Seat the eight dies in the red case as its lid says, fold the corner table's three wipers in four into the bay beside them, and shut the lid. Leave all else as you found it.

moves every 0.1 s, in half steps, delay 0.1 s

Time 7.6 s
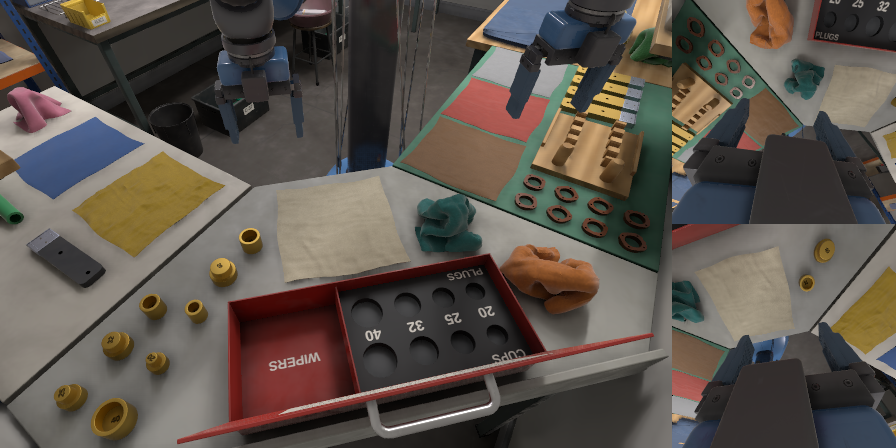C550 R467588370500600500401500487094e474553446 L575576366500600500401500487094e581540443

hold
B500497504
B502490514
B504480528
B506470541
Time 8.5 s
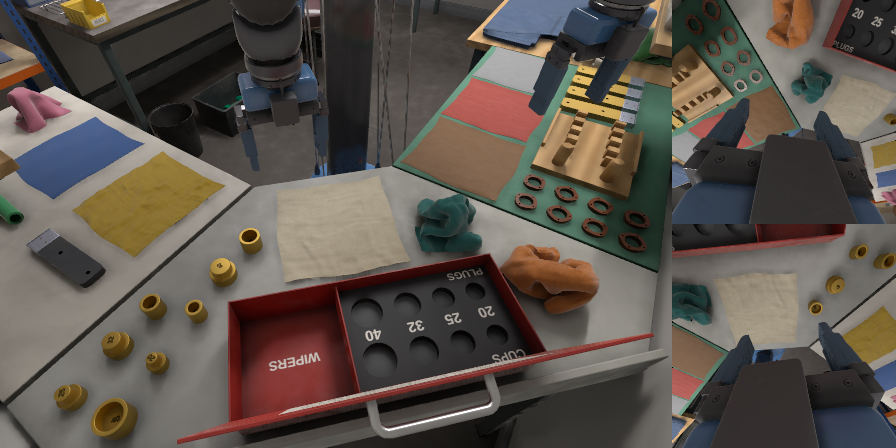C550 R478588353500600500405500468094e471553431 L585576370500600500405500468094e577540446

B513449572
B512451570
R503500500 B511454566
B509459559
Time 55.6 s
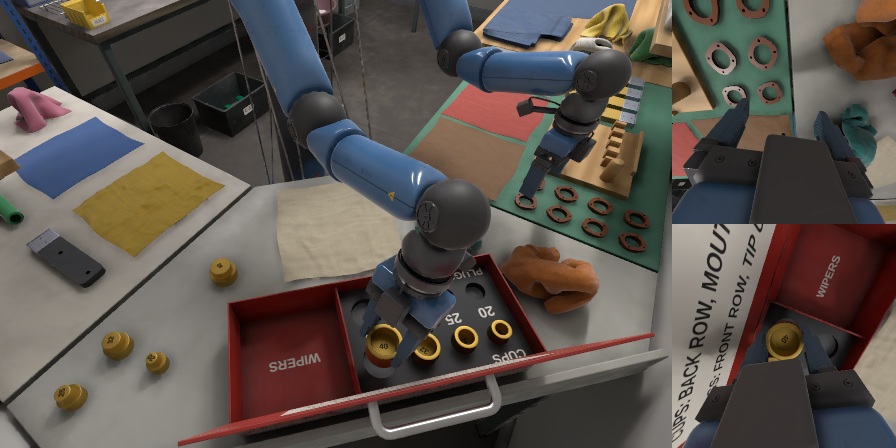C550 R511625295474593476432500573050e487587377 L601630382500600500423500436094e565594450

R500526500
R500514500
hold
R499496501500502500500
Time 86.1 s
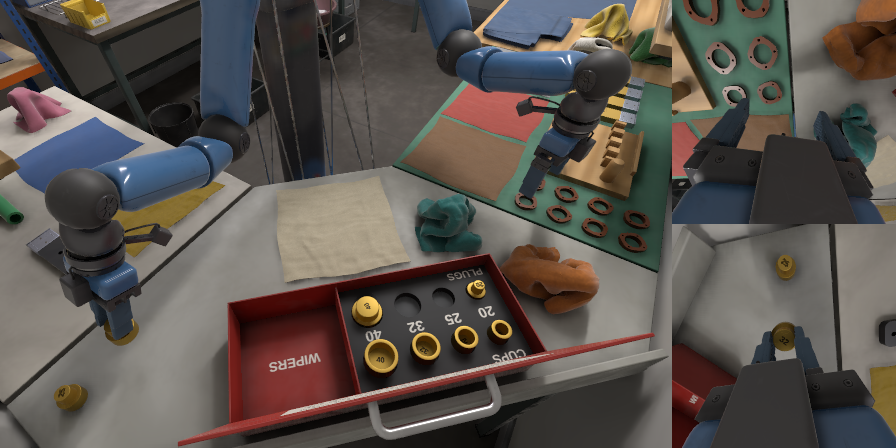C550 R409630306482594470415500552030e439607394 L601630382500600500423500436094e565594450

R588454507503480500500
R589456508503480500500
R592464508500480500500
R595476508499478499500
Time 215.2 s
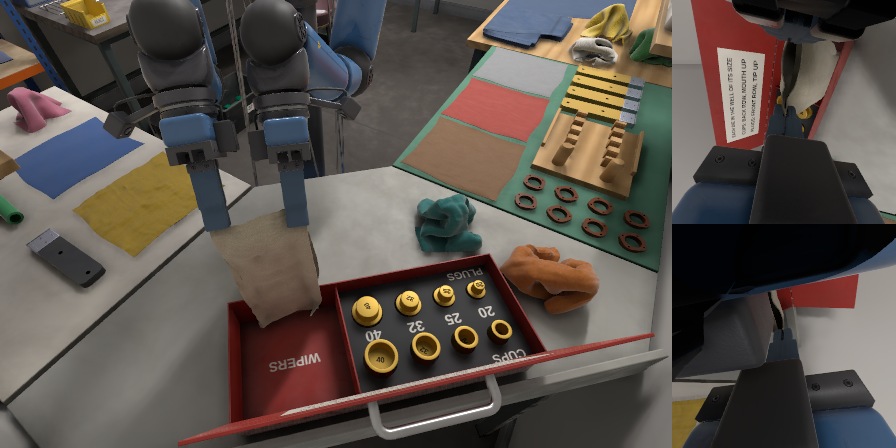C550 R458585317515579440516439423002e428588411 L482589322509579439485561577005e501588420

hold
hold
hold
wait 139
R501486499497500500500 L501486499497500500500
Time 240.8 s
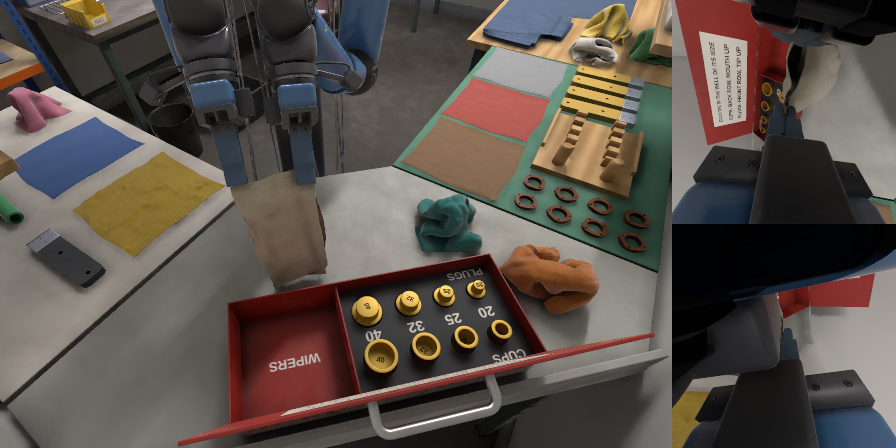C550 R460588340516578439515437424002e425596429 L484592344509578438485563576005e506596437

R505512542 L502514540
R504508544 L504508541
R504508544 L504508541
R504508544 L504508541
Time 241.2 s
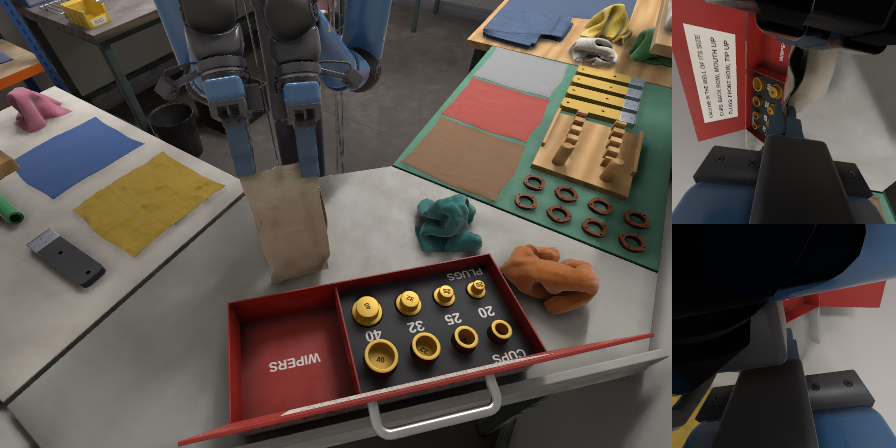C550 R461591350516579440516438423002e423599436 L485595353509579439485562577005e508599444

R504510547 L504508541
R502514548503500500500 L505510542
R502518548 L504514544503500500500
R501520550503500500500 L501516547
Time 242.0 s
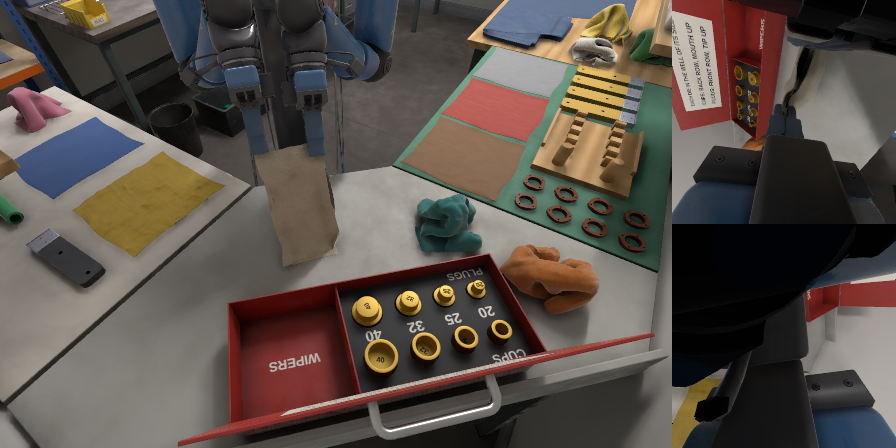C550 R462598371515580442516440422002e414602454 L487601372509580440485560578005e517602461

R502538548507500501500 L502534545507500501500
R501540550507500501500 L502538545507500501500
R499542548507500501500 L502540545507500501500
R499544545508500500500 L499540545507500501500
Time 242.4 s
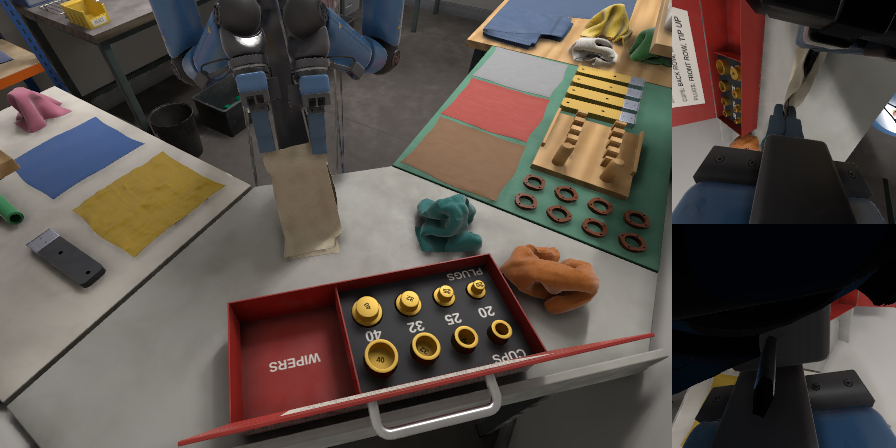C550 R463607382514583445516444419002e407602462 L487609383508582444484557581005e523602471

R498548544510500502500 L499542542508500503500
R498550541510500502500 L500546540508500503500
R498550538510500502500 L500548537510500502500
R498550538510500502500 L500548537510500502500
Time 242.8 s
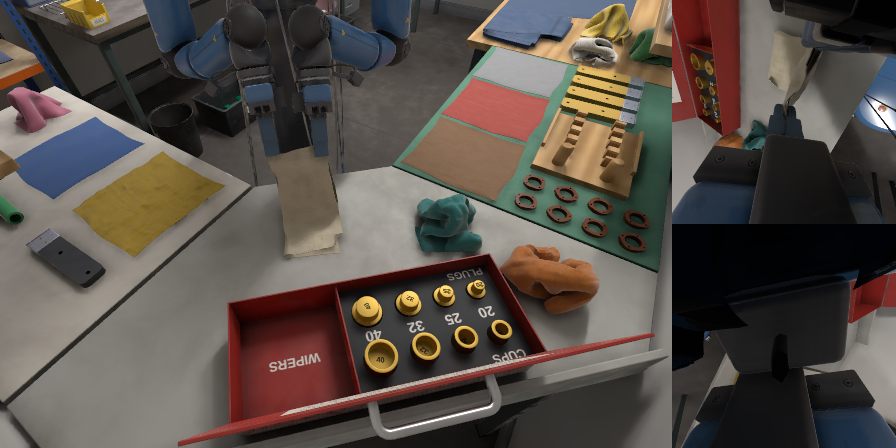C550 R462617392513586451517449416002e400600468 L487618392507585448483552584005e530600478

R497550540511500503500 L500548537511500503500
R497550540511500503500 L498548535511500503500
R498546535510500502500 L497546534510500502500
R497542531508500500500 L495542532510500502500
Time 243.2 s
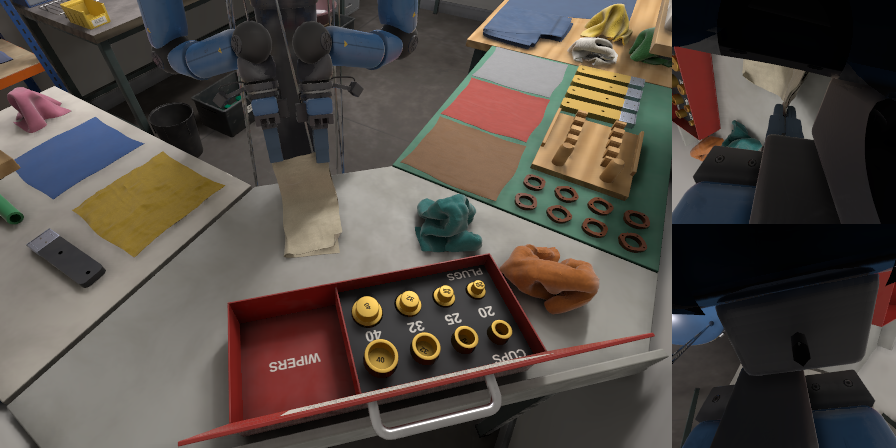C550 R462628400512590457517456412002e394599471 L487629400506589455482545588005e535599483

R498538527508500500500 L498538530508500503500
R495538527507500501500 L498536527507500501500
R497536525507500501500 L497534525507500501500
R497536525507500501500 L495534527508502503500
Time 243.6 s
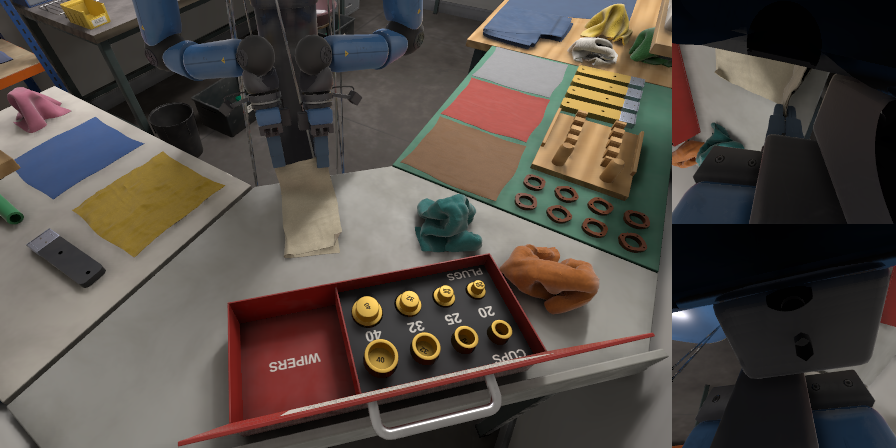C550 R461637406511592463518461410002e389598472 L486638407505592461482539590005e539597485

R497536525508500500500 L495534527508500503500
R495536527508500500500 L497534525507500501500
R495532524507498501500 L497530523507500501500
R498526518506500503500 L498524518507500501500
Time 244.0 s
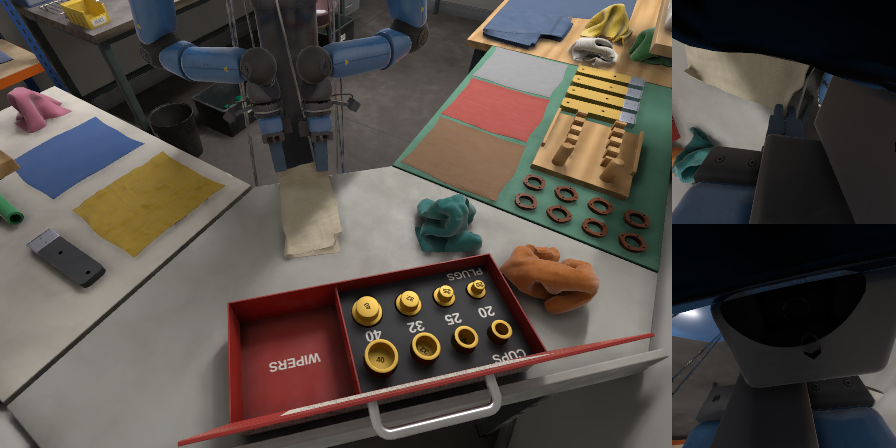C550 R460645412510594468518466408002e386597473 L486646412503594466482534592005e542596487

R498516510504500501500 L498512510
hold
hold
hold
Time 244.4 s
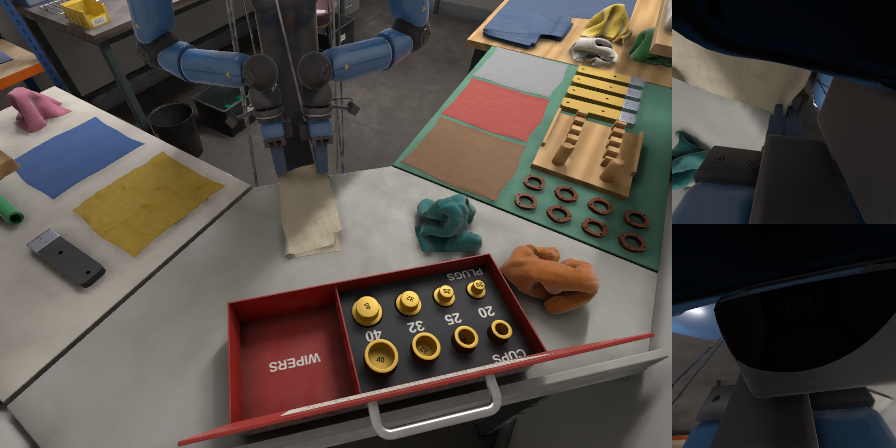C550 R460649415510595471519469407002e386597473 L485649415503595469481531593005e543596487

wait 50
L500496506500500500511
L498492510500500500525
L498490513
L498488513500500500531
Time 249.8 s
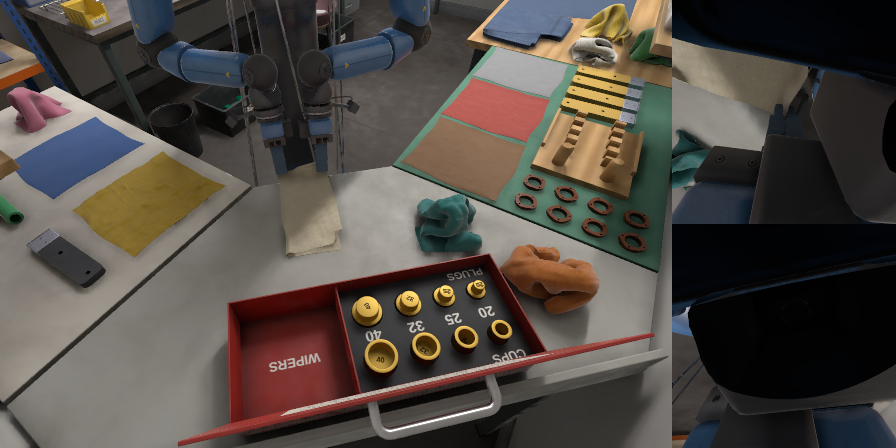C550 R460649415510595470519469407002e386597473 L485648416503595469481531593005e544596487

L498482510
L500476506
L503472497503500500500
L504470487506500500464
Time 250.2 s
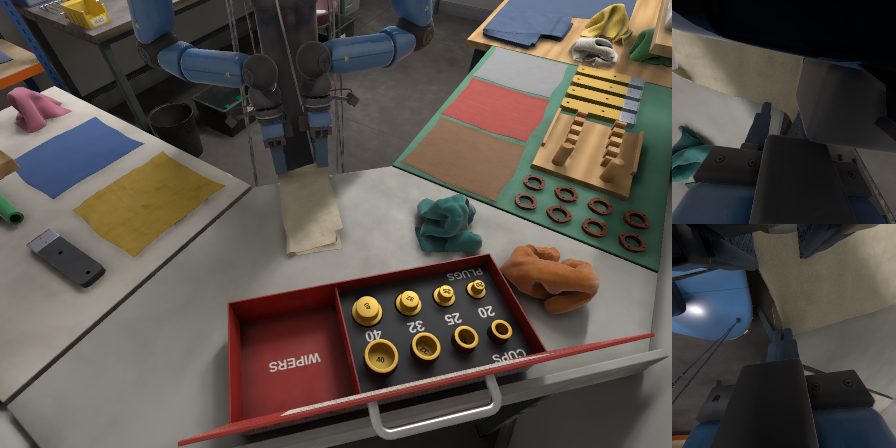C550 R460649415510595470519469407002e386597473 L485644418503595469481531593036e545596486

L507472468510500502500
L511478448516500502500
L512492429516500502500
R500500500 L514506420514500500500
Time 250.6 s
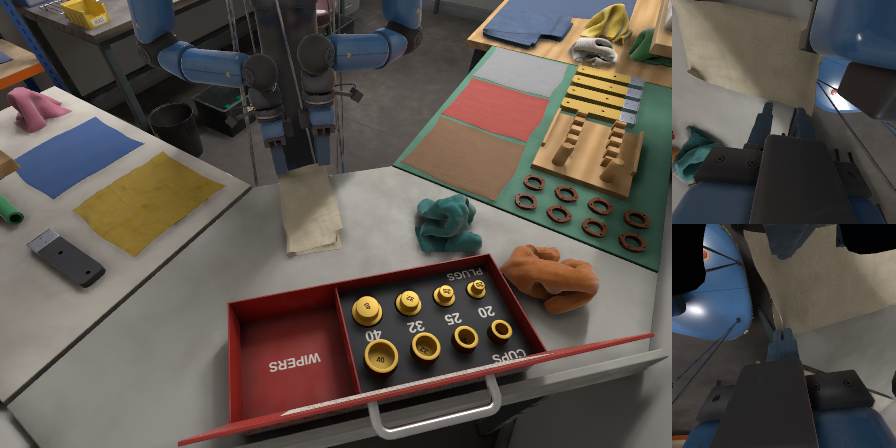C550 R460649415510595470519469407002e386597473 L487638411501597477481523595025e536598485

L517512417516498499500
L517514420516498499500
L514514425514500500500
L512516435511500500500
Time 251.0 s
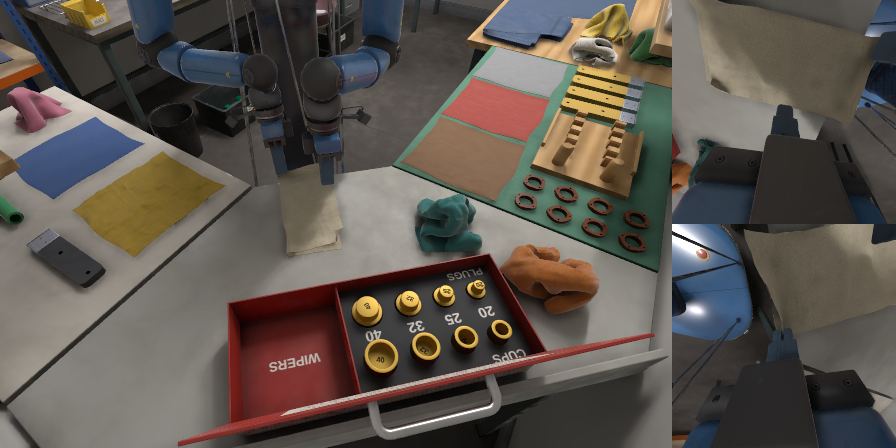C550 R460649415510595470519469407002e386597472 L490641393501599489481511597000e522602470

L510516451508500500500
L506518463506500500500
L503520472503500500500
L503522477503500500500
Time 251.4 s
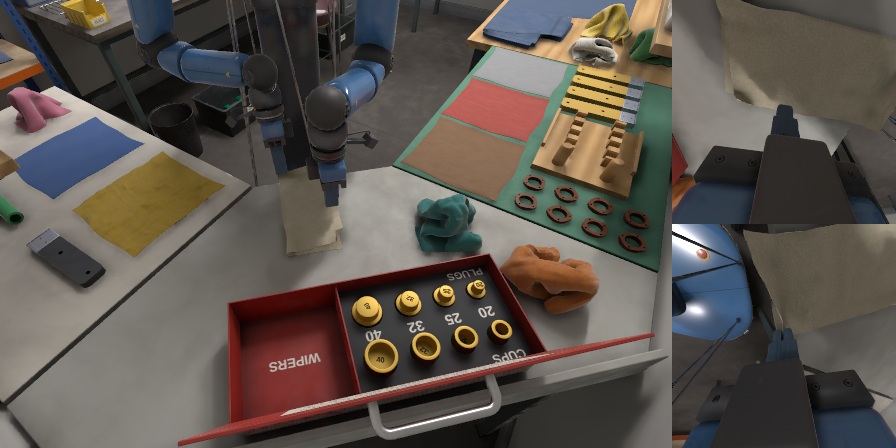C550 R460649415510595470519469407002e386597472 L492645382501600496481504598000e517602458

L503524477504500501500
L503524477
L503518477501500501500
L503514480503500500500
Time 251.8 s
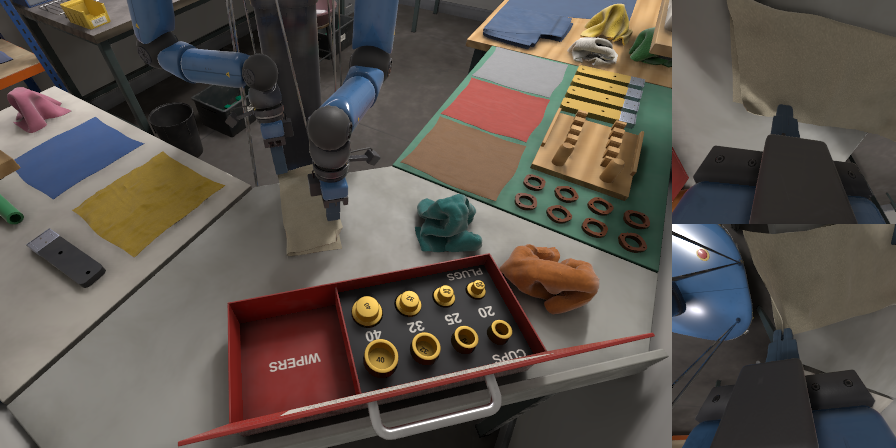C550 R460649415510595470519469407002e386597472 L492650376500600499481501598000e515601453

L503508480
L503502483
L502500482
L503500483
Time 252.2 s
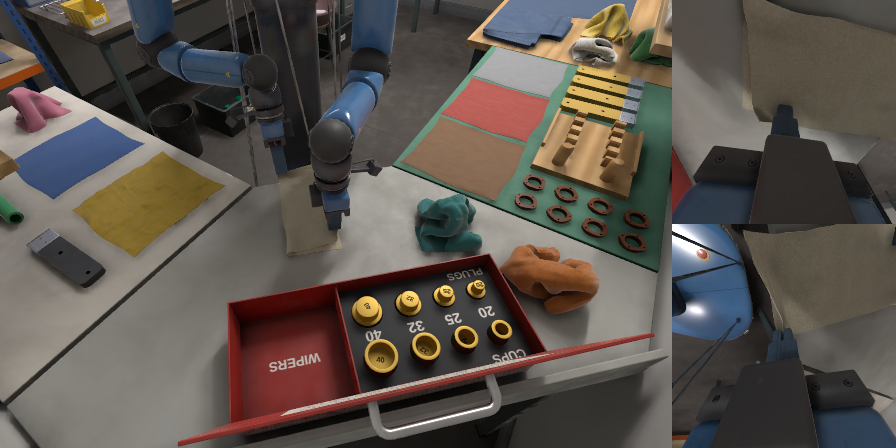C550 R460649415510595470519469407002e386597472 L493652372500600500481500598000e514600448

L503500483
L502500482
L502500482
L503500483
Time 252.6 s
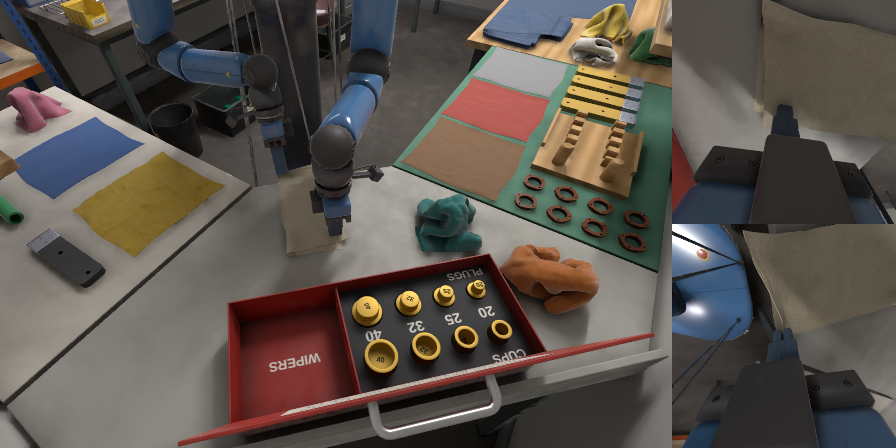C550 R460649415510595470519469407002e386597472 L494652368500600500481500598000e514599445

L502500484
L502502487
L503504489
L502502487
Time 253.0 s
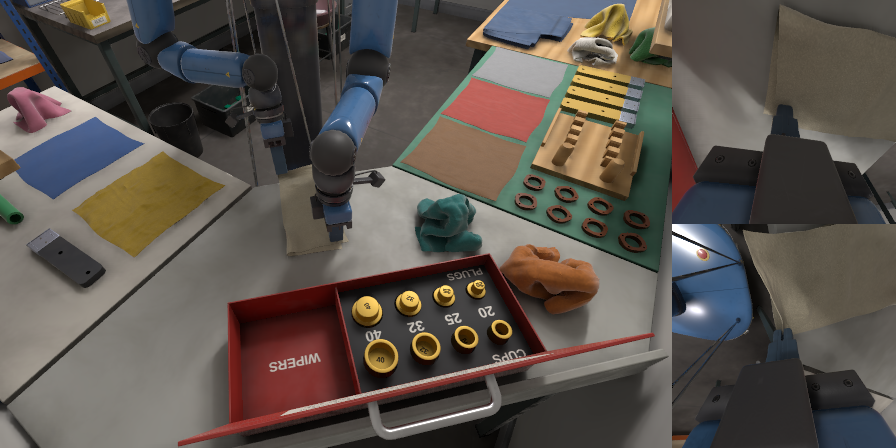C550 R460649415510595470519469407002e386597472 L494653365500600500481500598000e513599442

L500500489
L500500489
L502502490
L502502490
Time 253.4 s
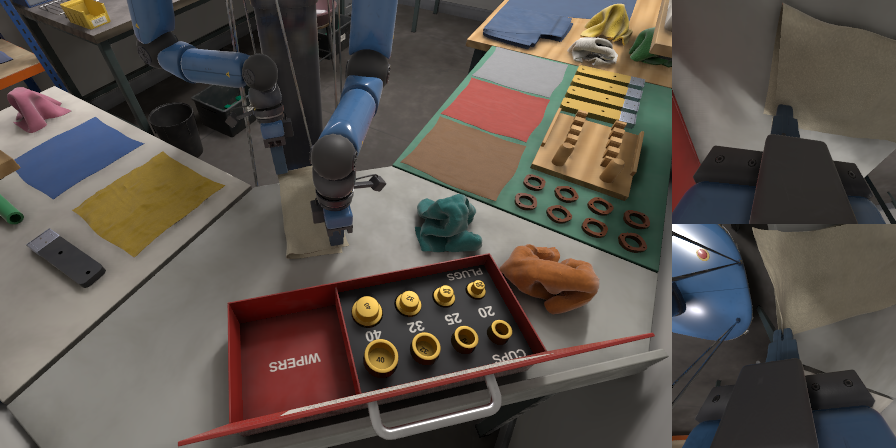C550 R460649415510595470519469407002e386597472 L494653362500600500481500598000e513598439

hold
L500500497
hold
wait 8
L496502496
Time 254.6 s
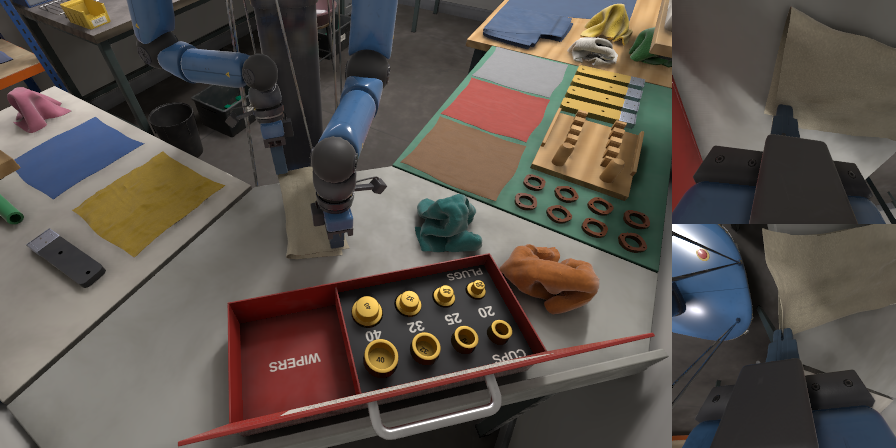C550 R460649415510595470519469407002e386597472 L494653361500600500481500598000e513597438

L492502494
L490500493
L490500493
L490500493
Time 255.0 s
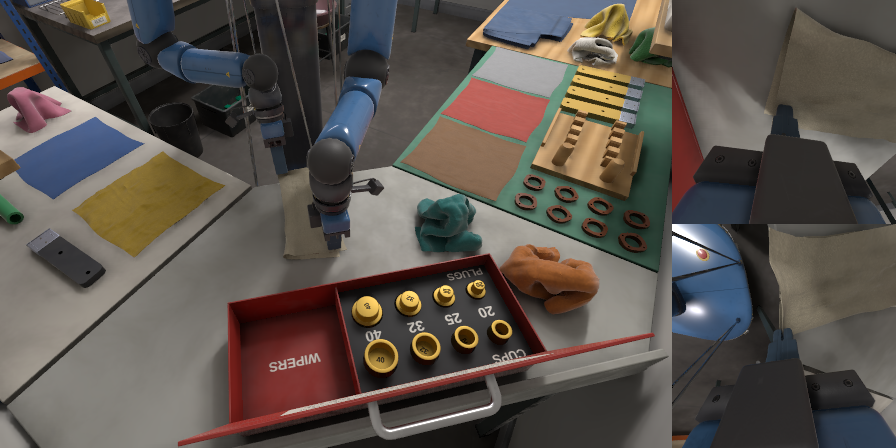C550 R460649415510595470519469407002e386597472 L493653359500600500481500598000e512597437

L492500494
L494500497
hold
hold
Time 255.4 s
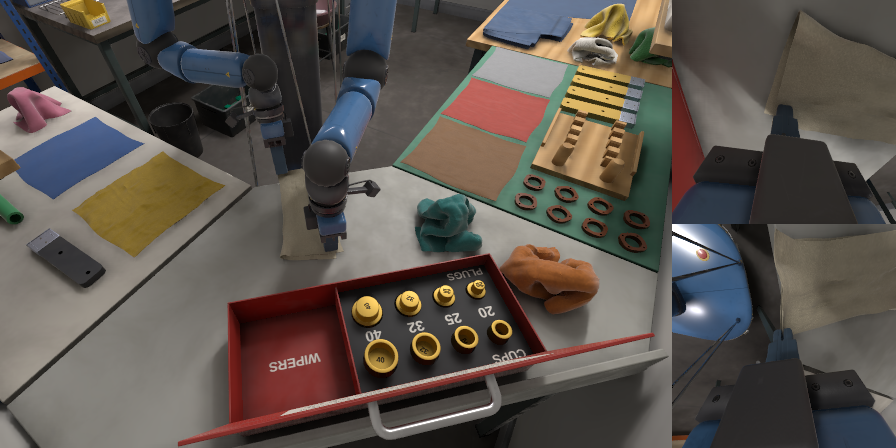C550 R460649415510595470519469407002e386597472 L491653359500600500481500598000e511597436

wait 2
R499500504503500500500 L500500503
R499502507504500501500 L500500506
R499502507506500503500 L499500507
R499502507507500501500 L499500507
R500502508507500501500 L500502508
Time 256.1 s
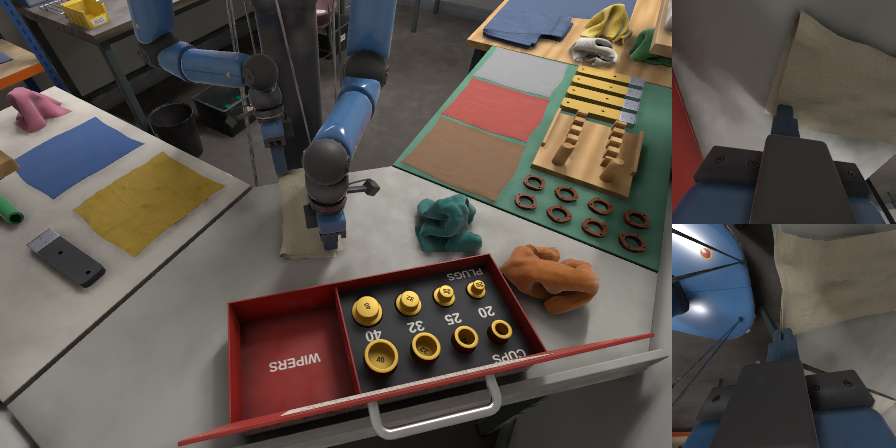C550 R460650416509596473519472406002e386597472 L491653360500600500481500598000e512597436

R500502508507500501500 L500502508
R499502507506500500500 L500500508
R500502506506500500500 L500500508
hold
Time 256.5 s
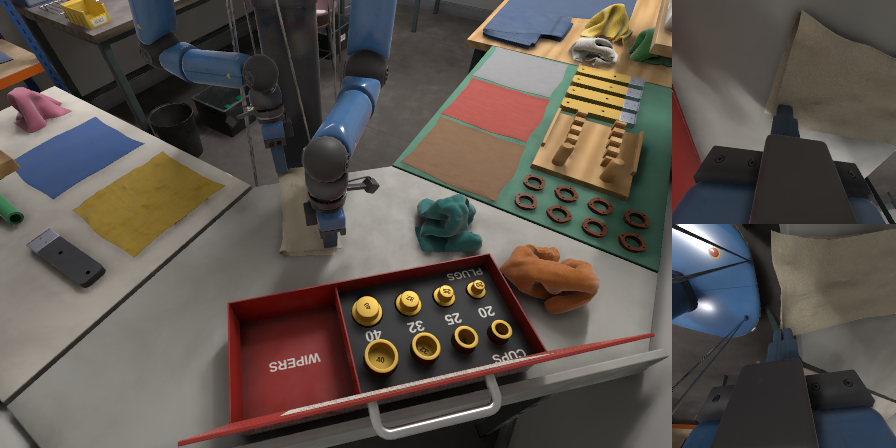C550 R460650417508597477519476405002e387597472 L491653361500600500481500598000e512597438

hold
hold
hold
L501488501
L500474503500500500540
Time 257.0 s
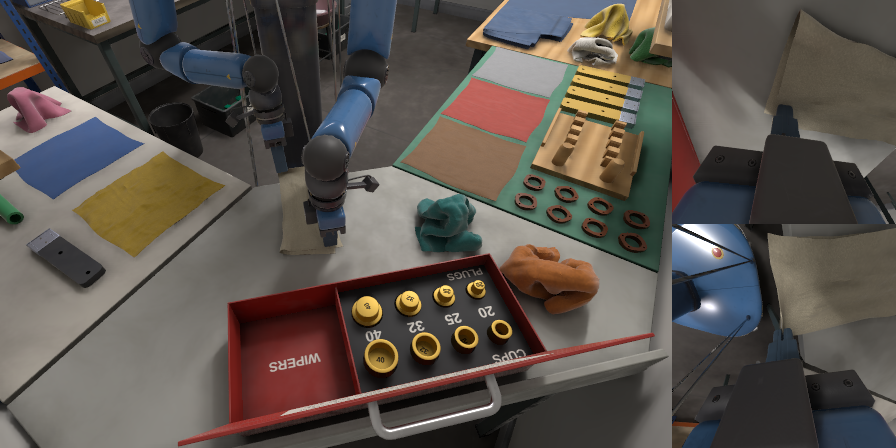C550 R460650418508597479519477404002e387597472 L491653362500600500481500598000e512598439

L497468511497500500540
L497468523497500500540
L495476547494500500540
L492484569490500498540
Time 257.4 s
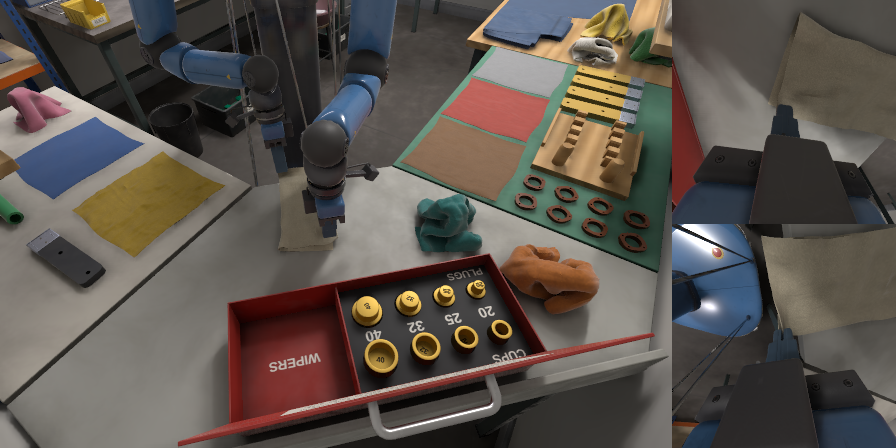C550 R460650418508597479519477404002e387597472 L490646364500600499481501598000e512598441

L489488583487500498540
L489488589486500500532
L489488592486500500500
L489488592486500500500
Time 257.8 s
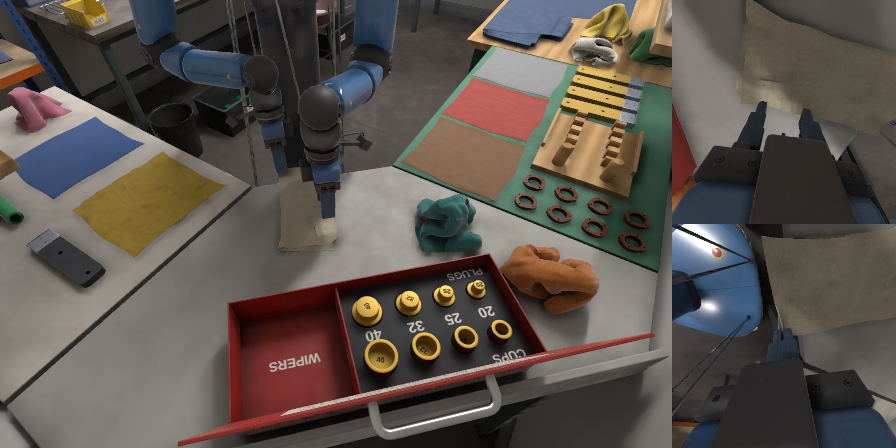C550 R460650418508597479519477404002e387597472 L488643382501599489481511598055e517602460

L488488590486500500500
L489490589487500498500
L491498576490500498500
L492506561492500500500
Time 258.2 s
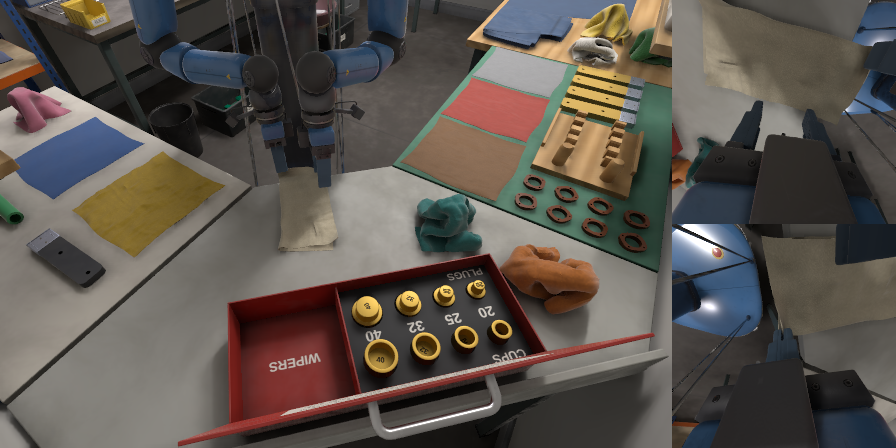C550 R460650418508597479519477404002e387597472 L486640402502598478481522596058e529600479

L494512551492500500500
L494516545493500499500
L494520542493502499500
L494522540493502499500
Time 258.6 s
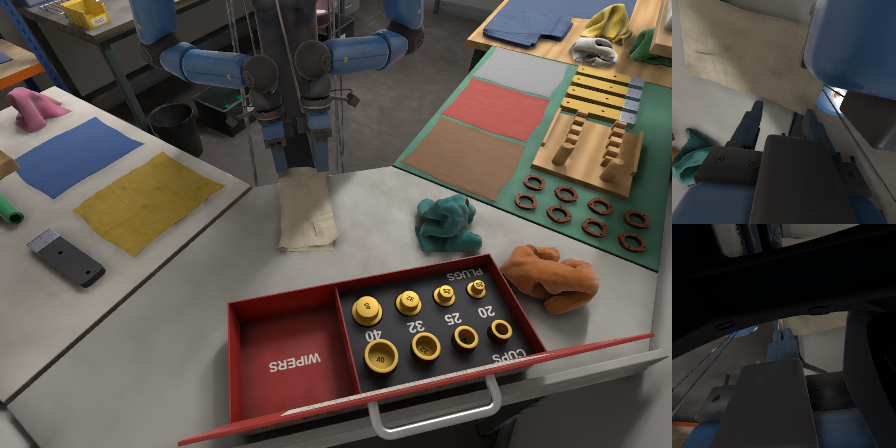C550 R460650418508597479519477404002e387597472 L485643414503596472481528594058e540597485

L495524530
L498524518497500500500
L498524510
L499524504
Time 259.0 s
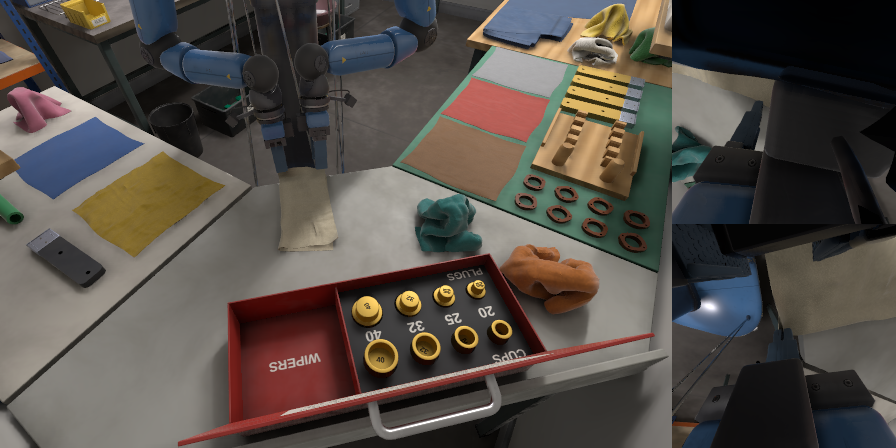C550 R460650418508597479519477404002e387597472 L484648421503595467482533593058e548595485

L500524500
L500520500
L500512500
hold
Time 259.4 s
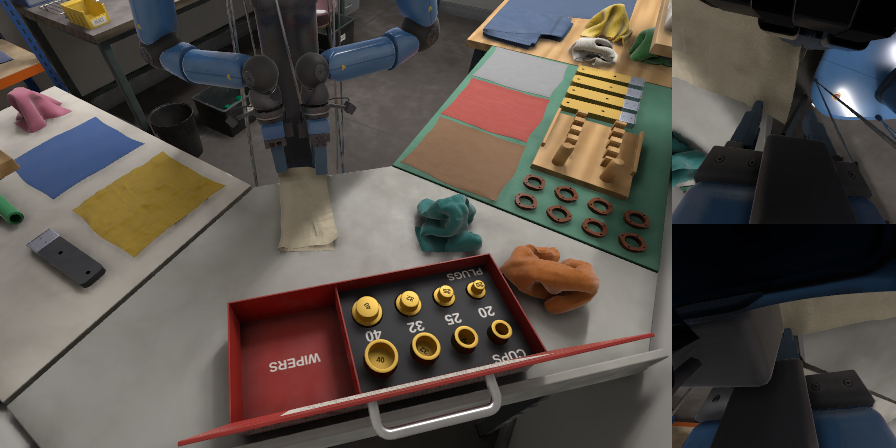C550 R460650418508597479519477404002e387597472 L484653421503594467482533593058e548595485

hold
hold
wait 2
L502500490500502506500
L503500480498502510496
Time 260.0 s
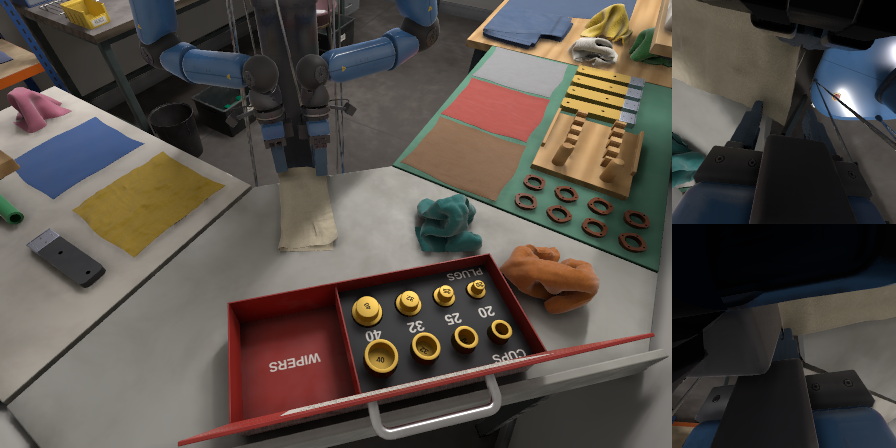C550 R460650418508597479519477404002e387597472 L484654421502595467482532593058e548595485

L505498476499502507500
L505498476497502503488
L502498479499500501500
L502498482500500500488
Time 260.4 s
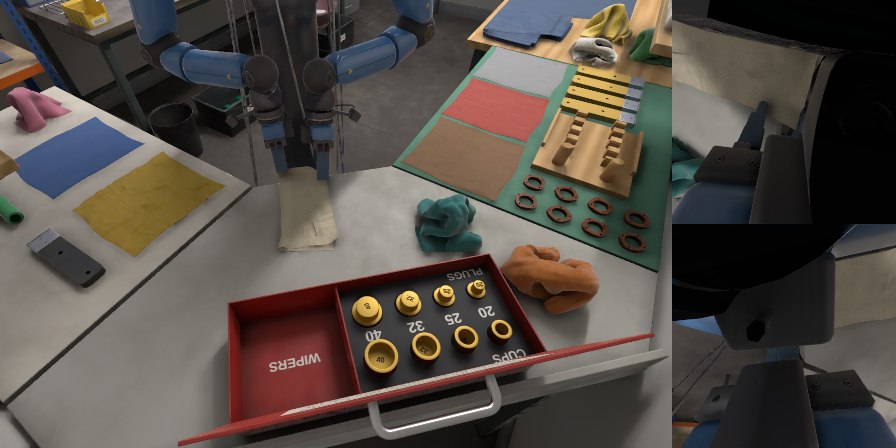C550 R460650418508597479519477404002e387597472 L485653416498594466482533593046e546595489

L500496486
L499494493500500500490
L499492499500500500490
L499492504500500500490
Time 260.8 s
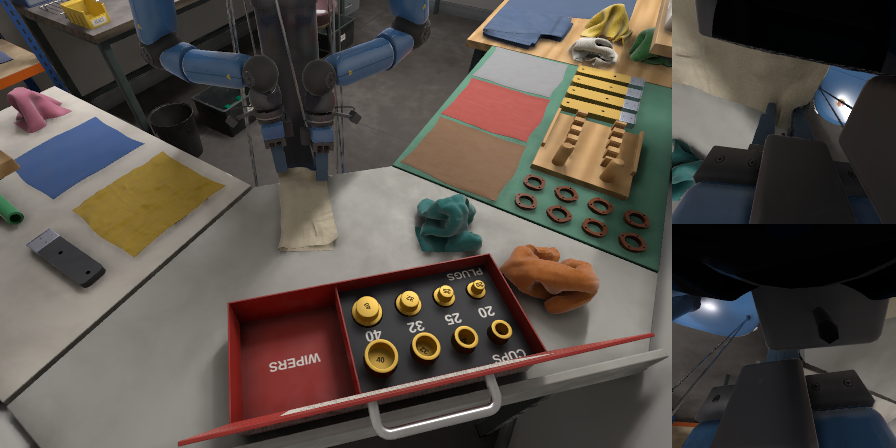C550 R460650418508597479519477404002e387597472 L485653413498594467482532593025e543596489

L499494507500500500490
L498496510500500500490
L498496510
L497498511500500500493
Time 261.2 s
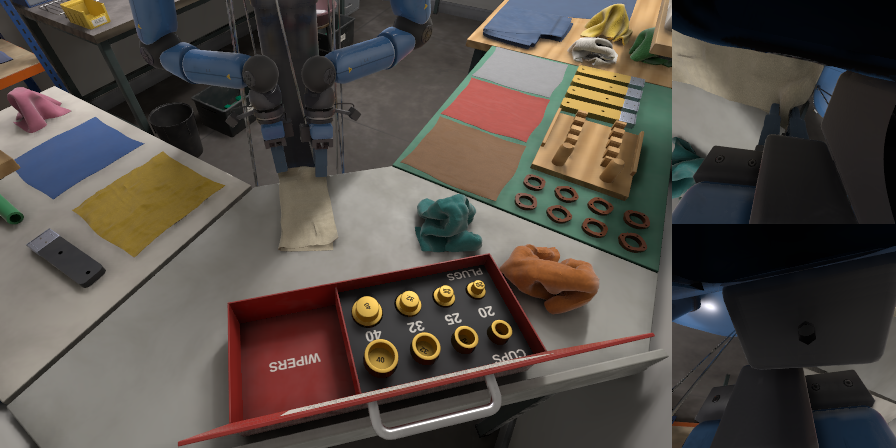C550 R460650418508597479519477404002e387597472 L484651415498594467482532593015e544595489

L499498507500500500493
L500500503500500500495
hold
L500500500
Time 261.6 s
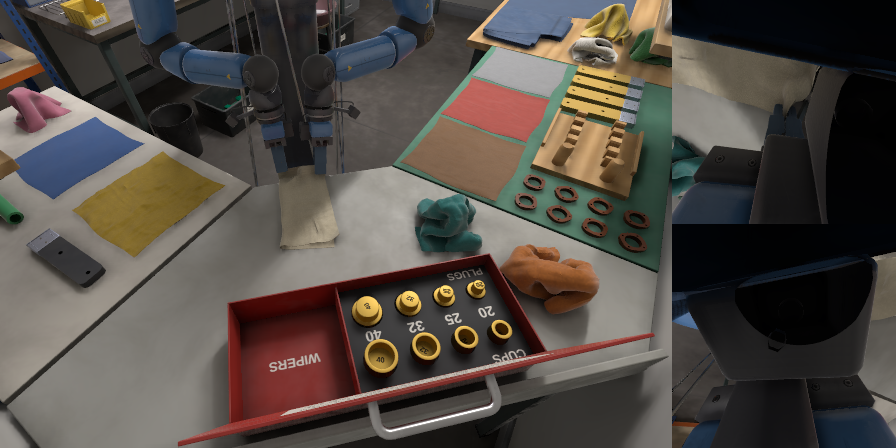C550 R460650418508597479519477404002e387597472 L484651416498594466482533593006e546595488

hold
hold
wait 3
R499486493 L501486493
R502472484 L503472486
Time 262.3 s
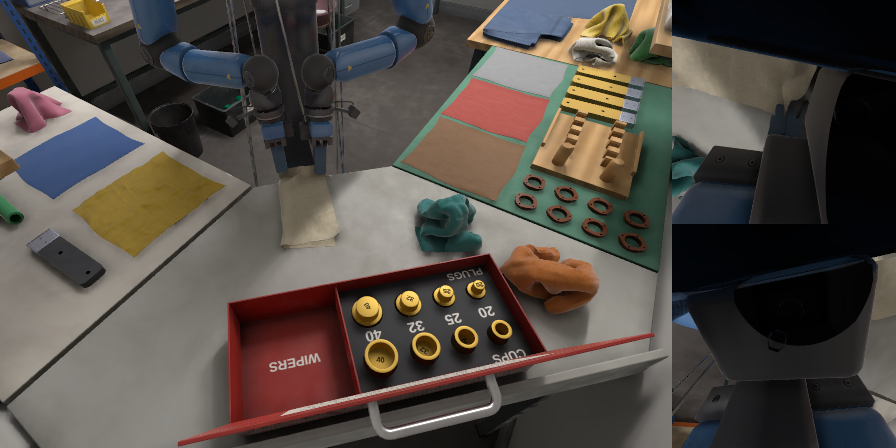C550 R460650418508597479519477404002e387597472 L484651416498594467482533593003e546595488

R505462476 L503462477
R503458469 L503458469
R505458462 L503460460
R505464456 L505464456
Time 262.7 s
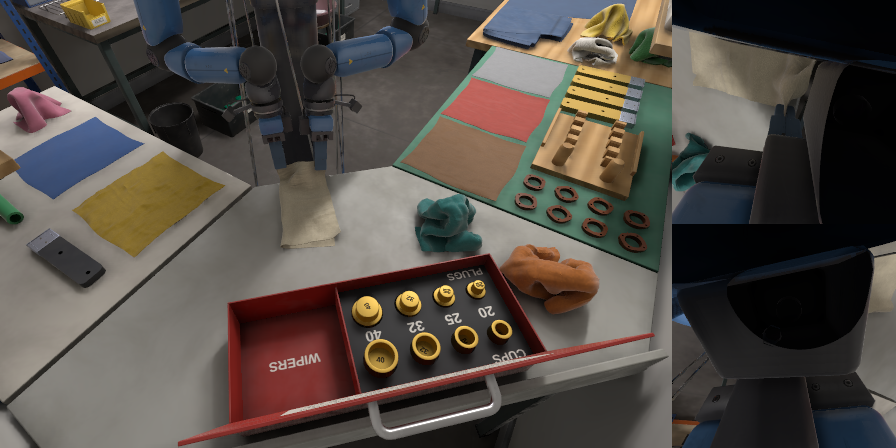C550 R460643413508597479519477404002e392598472 L485643411497594467482532593003e541596488

R506468452 L505470453501500499500
R506474449 L505476451503500500500
R505480448503500503500 L506484449510498502500
R506484446506500503500 L506490452514498503500
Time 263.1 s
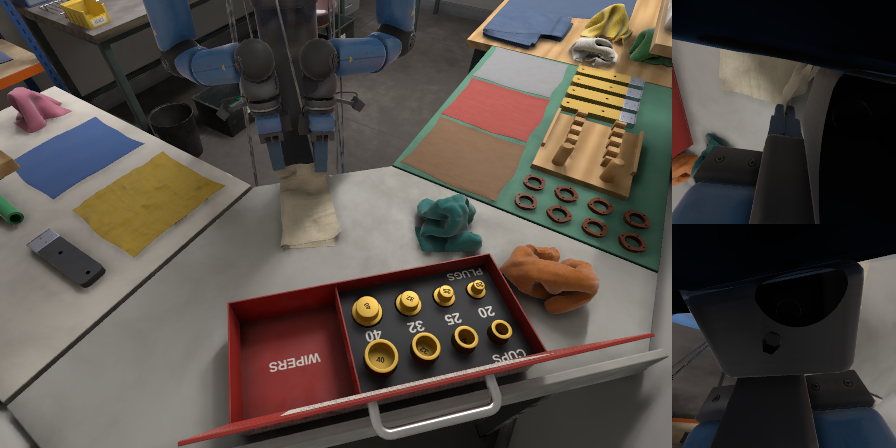C550 R462635402508597479519478404002e401601467 L486637401497595468482531593003e532599483

R506490446510500502500 L505494459517500503500
R508494448513500502500 L505498465517500503500
R506496452513500502500 L505500470518500504500
R505500459513500502500 L505500476520500503500
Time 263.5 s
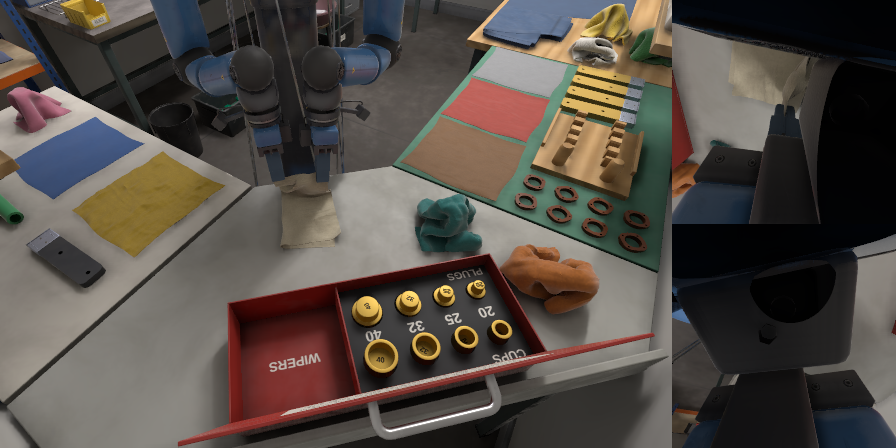C550 R463633391507599486520485403002e411602458 L487635392495598480481519596003e523602472

R505504462513500502500 L503502477518500504500
R505504462514500500500 L502504476518500504500
R505508465513500499500 L503506477516500504500
R505512465510500499500 L503508477514500506500
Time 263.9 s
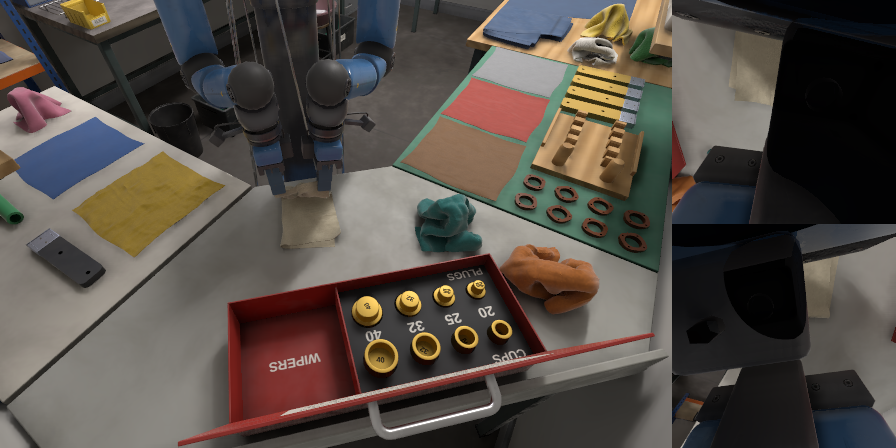C550 R464634382506600496520495402002e419601447 L487636386492600494481504598003e518602461

R506514463511500500500 L503510477514500506500
R505516462513500502500 L503510475514500506500
R503522460514500503500 L503516472513500507500
R505528459518500504500 L503522472514500506500
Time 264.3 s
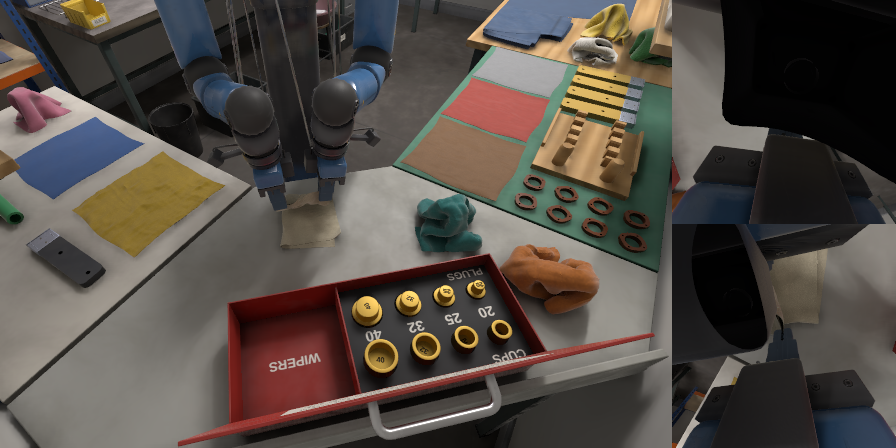C550 R465637373506600505520504402002e423599437 L488638381488599505481493598003e516601452

R506536460518500507500 L503530469517500503500
R505540465517500509500 L505536468520500500500
R503538475515500507500 L503536475517500497500
R502530482514500506500 L502528484511500497500
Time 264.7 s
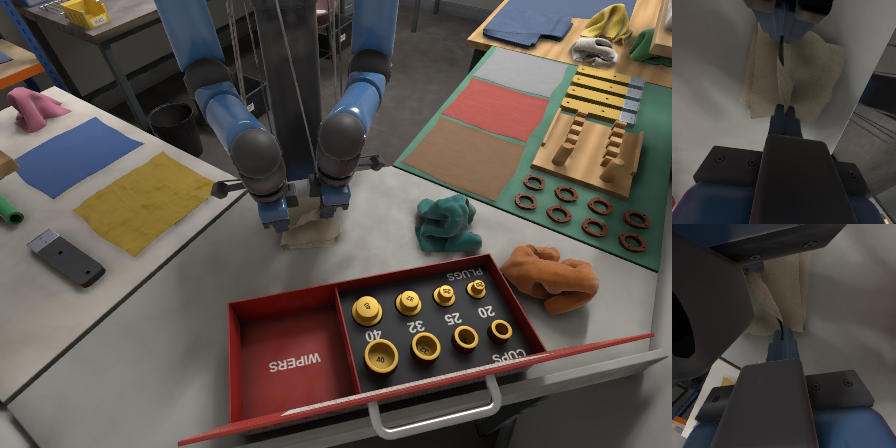C550 R466645365502598519519519404002e429594424 L489645374485597518481479596003e514598441

R500516492507500504500 L501514493507500499500
hold
R500498503500500500500
hold
